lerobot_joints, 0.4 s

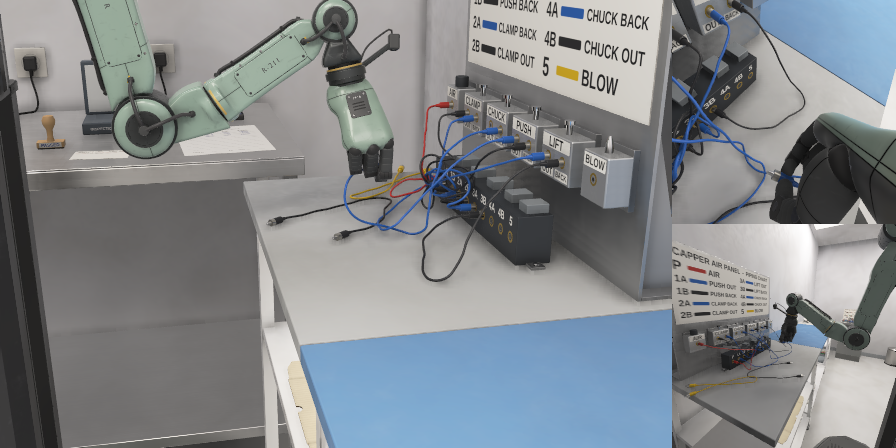R joints 1 5 119 -10 -112 82, 522 -7 118, 14 47 -87, 13 -88 -45, 0, tips 22 43 127, 25 67 130, 8 54 76, -14 52 68. Torso joints 764. Base. Camera 219 -1326 477, 17 93 -32, 98 -18 -1
{"j1.pos": 1.0, "j2.pos": 4.5, "j3.pos": 118.6, "j4.pos": -9.7, "j5.pos": -111.8, "j6.pos": 82.5, "grip.pos": 0, "thumb_x.pos": 22.2, "thumb_y.pos": 43.4, "thumb_z.pos": 127.5, "index_x.pos": 24.7, "index_y.pos": 67.2, "index_z.pos": 129.7, "middle_x.pos": 8.0, "middle_y.pos": 54.3, "middle_z.pos": 75.5, "ring_x.pos": -14.2, "ring_y.pos": 52.0, "ring_z.pos": 67.6, "t1.pos": 763.9, "forward.pos": 0.0, "left.pos": 0.0, "turn_left.pos": 0.0}

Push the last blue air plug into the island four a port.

{"j1.pos": 8.9, "j2.pos": 8.7, "j3.pos": 107.4, "j4.pos": -8.4, "j5.pos": -105.8, "j6.pos": 86.4, "grip.pos": 0, "thumb_x.pos": 26.1, "thumb_y.pos": 63.2, "thumb_z.pos": 115.6, "index_x.pos": 29.0, "index_y.pos": 48.2, "index_z.pos": 117.7, "middle_x.pos": 8.0, "middle_y.pos": 54.6, "middle_z.pos": 76.3, "ring_x.pos": -14.3, "ring_y.pos": 52.1, "ring_z.pos": 67.7, "t1.pos": 763.8, "forward.pos": 0.0, "left.pos": 0.0, "turn_left.pos": 0.0}
